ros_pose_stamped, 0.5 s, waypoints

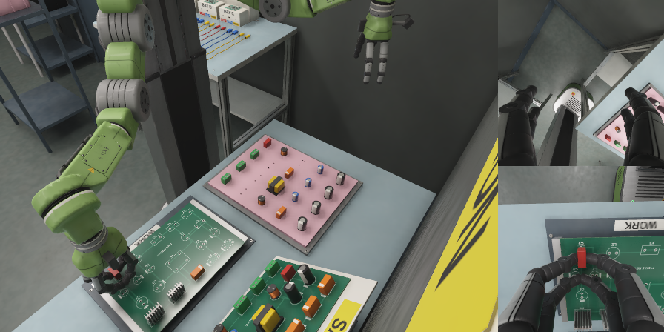R 389 -539 29, 0 0 -100, -5 100 0, 5, tips 18 -9 145, 18 12 145, -18 4 145, -18 -5 145. L 472 294 192, 0 0 -100, 64 -77 0, 126, tips 18 74 147, 18 -74 147, -18 -74 147, -18 74 147. Base. Camera 829 -576 682, -49 50 -71, 73 68 -3
right_pose: {position: {x: 0.3890, y: -0.5393, z: 0.0288}, orientation: {x: 0.027, y: -1.000, z: -0.002, w: 0.001}}
right_gripper: {position: 0.0048}
right_thumb: {thumb_x: 0.0182, thumb_y: -0.0086, thumb_z: 0.1453}
right_index: {index_x: 0.0184, index_y: 0.0122, index_z: 0.1453}
right_middle: {middle_x: -0.0184, middle_y: 0.0035, middle_z: 0.1452}
right_ring: {ring_x: -0.0184, ring_y: -0.0055, ring_z: 0.1448}
left_pose: {position: {x: 0.4723, y: 0.2938, z: 0.1918}, orientation: {x: 0.940, y: 0.342, z: 0.000, w: 0.001}}
left_gripper: {position: 0.1261}
left_thumb: {thumb_x: 0.0184, thumb_y: 0.0740, thumb_z: 0.1466}
left_index: {index_x: 0.0184, index_y: -0.0741, index_z: 0.1465}
left_middle: {middle_x: -0.0184, middle_y: -0.0741, middle_z: 0.1465}
left_ring: {ring_x: -0.0184, ring_y: 0.0741, ring_z: 0.1465}
base: {forward: 0.0000, left: 0.0000, turn_left: 0.000}

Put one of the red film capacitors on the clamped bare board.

right_pose: {position: {x: 0.3892, y: -0.5383, z: 0.0288}, orientation: {x: 0.027, y: -1.000, z: -0.002, w: 0.002}}
right_gripper: {position: 0.0000}
right_thumb: {thumb_x: 0.0183, thumb_y: 0.0213, thumb_z: 0.1254}
right_index: {index_x: 0.0184, index_y: -0.0327, index_z: 0.1115}
right_middle: {middle_x: -0.0184, middle_y: -0.0380, middle_z: 0.1094}
right_ring: {ring_x: -0.0184, ring_y: 0.0352, ring_z: 0.1120}
left_pose: {position: {x: 0.4723, y: 0.2943, z: 0.1915}, orientation: {x: 0.940, y: 0.342, z: 0.000, w: 0.000}}
